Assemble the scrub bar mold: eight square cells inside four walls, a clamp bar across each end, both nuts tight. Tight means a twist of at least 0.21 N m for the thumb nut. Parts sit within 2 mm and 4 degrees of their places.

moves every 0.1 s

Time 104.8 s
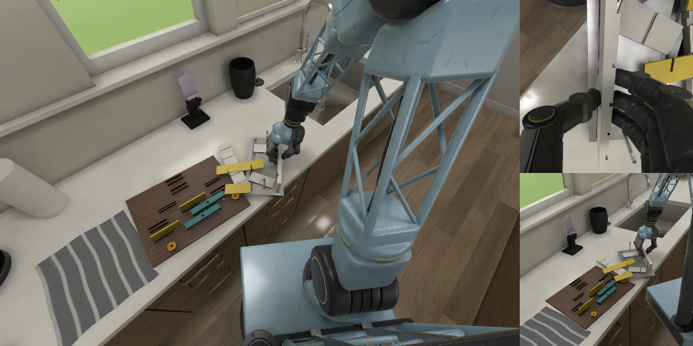C557 R522666380486599501401486508008t500483675i530514677m500514677r470514678e543506310

R499501499500500499500
R499502499
R499504499
R500505500
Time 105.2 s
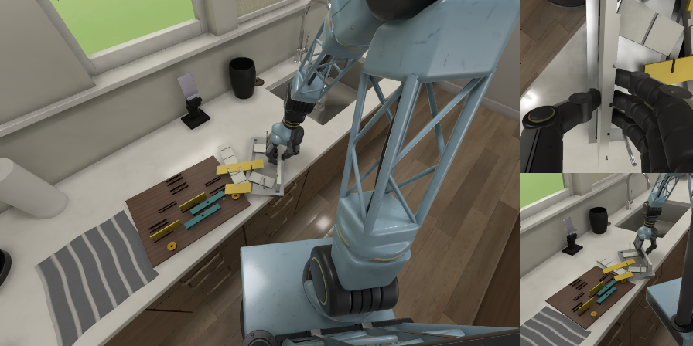C557 R522667380486599501401486508008t500483675i530514677m500514677r470514678e542506311

R500506500
R500505500
R500505500
R500505500
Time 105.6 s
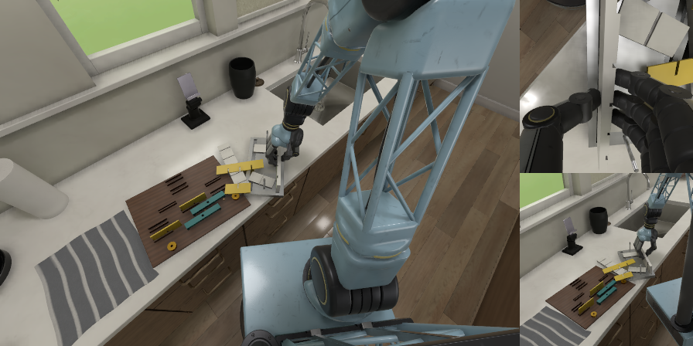C557 R522670380486599501401486508008t500483675i530514677m500514677r470514678e542507313

R500506500
R500506500
R501505500
R500505500
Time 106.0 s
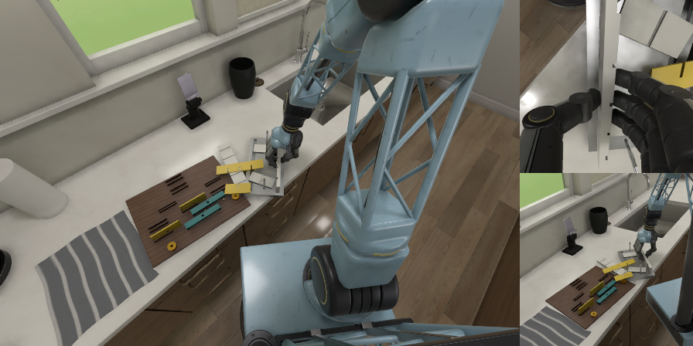C557 R522672380486599501401486508008t500483675i530514677m500514677r470514678e542508315

R500505500
hold
R500499500
hold
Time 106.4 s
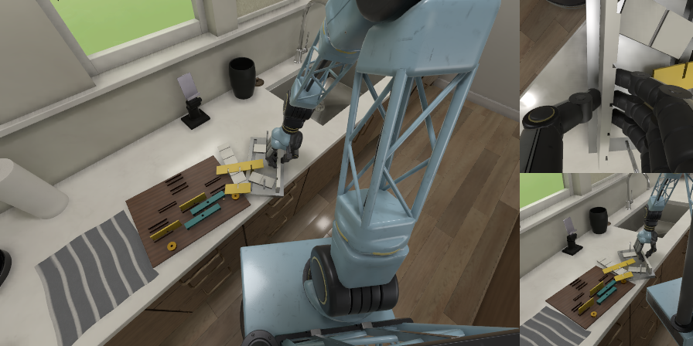C557 R522673380486599501401486508008t500483675i530514677m500514677r470514678e542508316

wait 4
R500500500t500514494i500492497m500493497r500492497
Rt500501500i500499500m500499500r500499500
Rt500499500i500501500m500501500r500501500
hold
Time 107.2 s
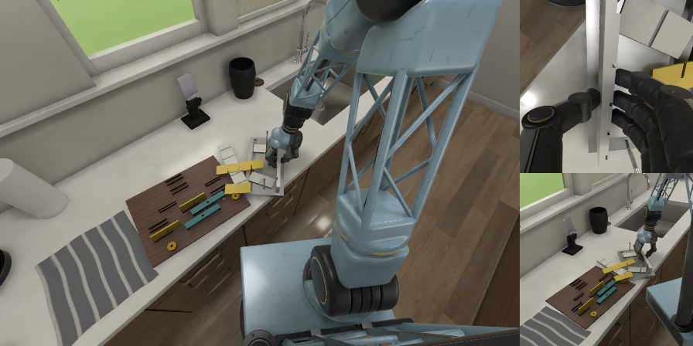C557 R522673380486599501401486508011t500481675i530516678m500515678r470516678e542508316

Rt500500499i500501500m500501500r500501500
Rt500499500i500501500m500501500r500501500
Rt500495500i500505500m500505500r500505500
Rt500493500i500507500m500507500r500507500
Ri500505500m500505500r500506500
Rt500497500i500503500m500503500r500503500
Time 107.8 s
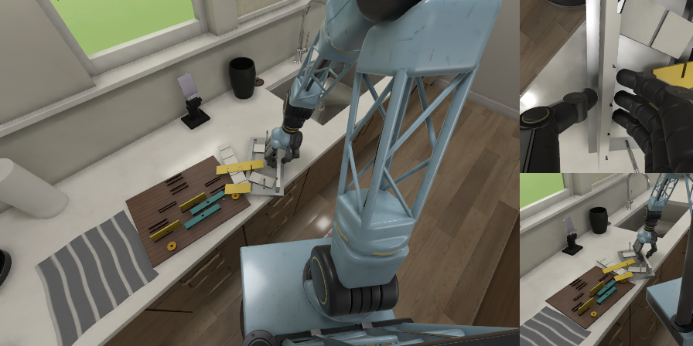C557 R522673380486599501401486508023t500475675i530522678m500521678r470522678e542508316

R500499500t500500501
R500496500
R500492500
R500485499
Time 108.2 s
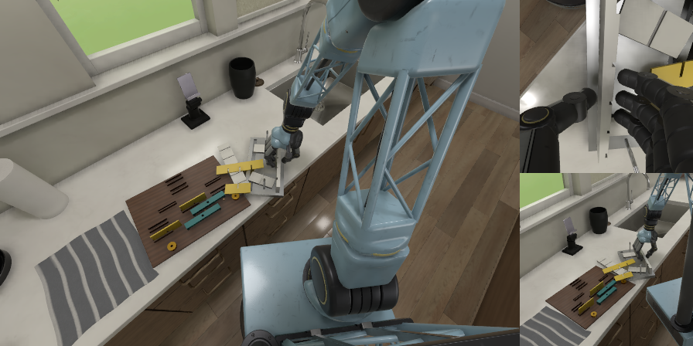C557 R522672380486599501401486508024t500475676i530522678m500522678r470522678e542508314

R500480499
R500481500
R500487500
hold
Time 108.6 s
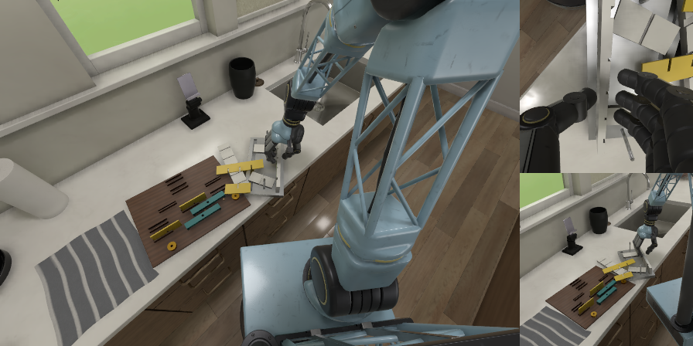C557 R522665380486599501401486508024t500475676i530522678m500522678r470522678e542505308

R500498500
hold
hold
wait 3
R500501500
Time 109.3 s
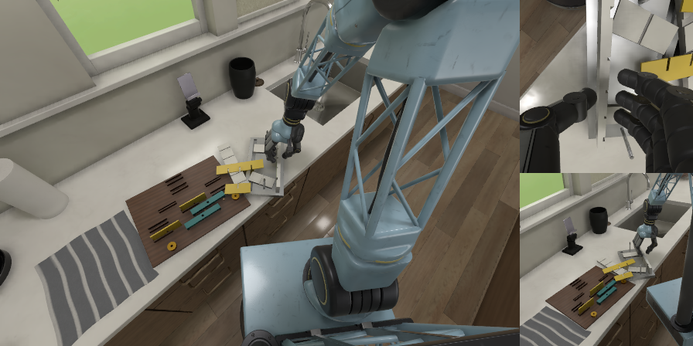C557 R522664380486599501401486508024t500475676i530522678m500522678r470522678e542505308

hold
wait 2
Rt500499500i500501500m500501500r500501500
Rt500490503i500514504m500510503r500514504
Rt500468507i500547505m500532506r500547505
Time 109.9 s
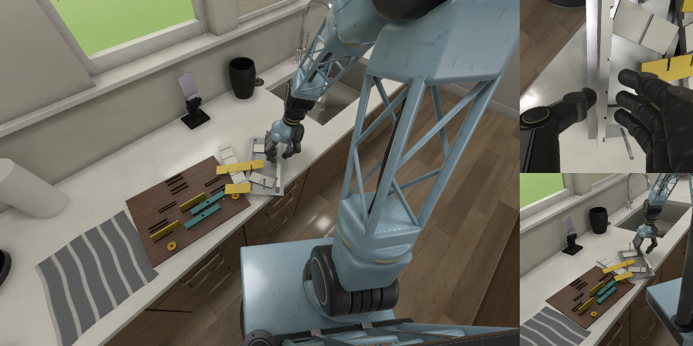C557 R522664380486599501401486508027t500474677i530525679m500524678r470525679e542505308

Rt500447504i500577494m500551504r500577493
Rt500441497i500584478m500553498r500584478
Rt500459494i500560474m500541494r500560475
Rt500477494
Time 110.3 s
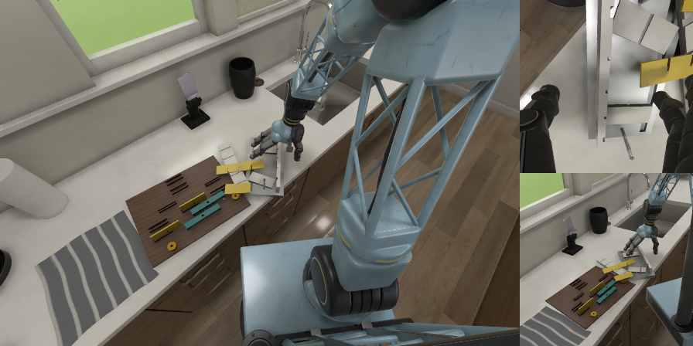C557 R522664380486599501401486508139t500418680i530613666m500581681r470613666e542505308

Rt500488496i500511490r500511491
Ri500505496r500504496
Rt500498499i500505495m500499500
R500500500500501499500t500505500m500495500
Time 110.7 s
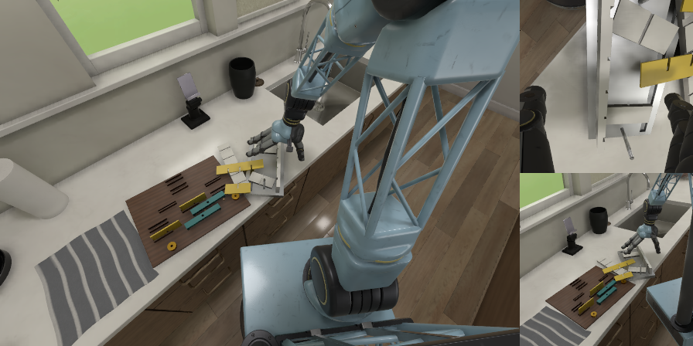C557 R522664380486599501401486508152t500407676i530620661m500590678r470621661e542505308

R499499500500503499500t500509500m500492500
R495497499500506499500t500510499m500490499
R492495498500510498500t500510499m500490499
R489493498500514497500t500509499m500490499
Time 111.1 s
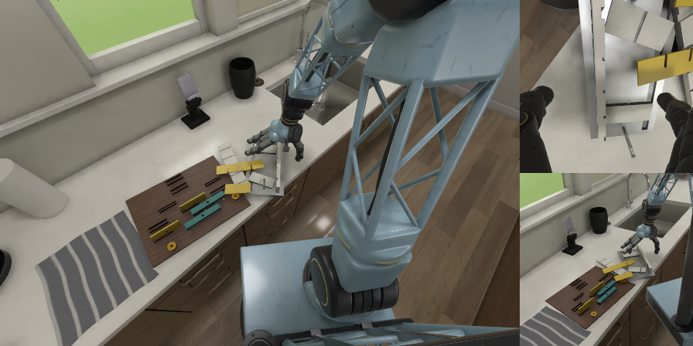C557 R520663379488599502402488516136t500419676i530619662m500578678r470620661e540504307

R488492499500517496500t500507500m500490500
R487491498501518496500t500506500m500489500
R486491498501519495500t500506500m500489500
R486491498501519495500t500507499m500488500
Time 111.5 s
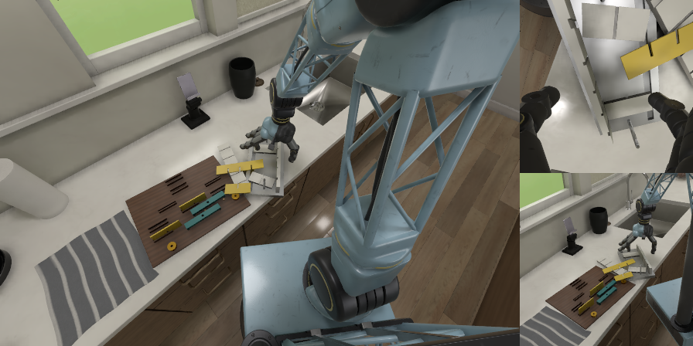C557 R515660379495600505409493540116t500427676i530619662m500565678r470620661e535503302

R486491499500518496500t500508499m500488500
R486492498500518496500t500508499m500488500
R486492498500519496500t500508500m500488500
R484494498501519496500t500509500m500488495
